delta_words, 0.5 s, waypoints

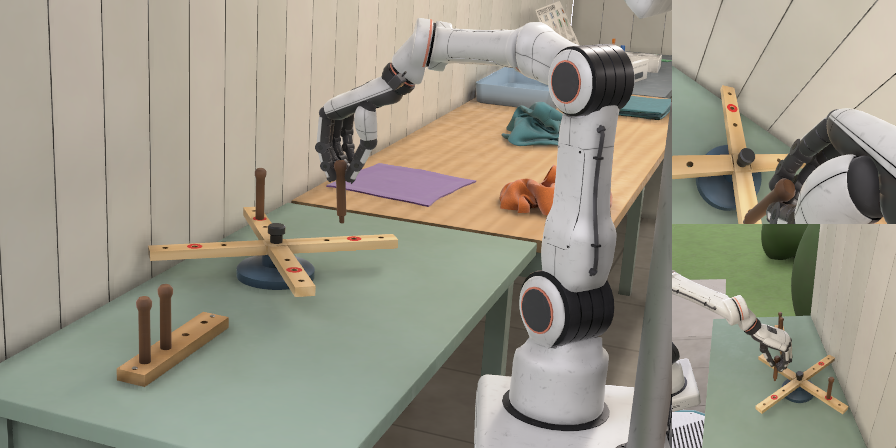R 33 536 2030, -6 100 0, -92 -5 40, 4, tips 20 53 175, 31 84 179, 6 72 176, -18 74 172, -39 77 155. Camera 1548, 1 30 95, 100 -4 0

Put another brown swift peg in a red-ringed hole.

R right 30 down 19 away 41 tipright 1 close 4t504510498i498487496m500500500r500500500l500500500
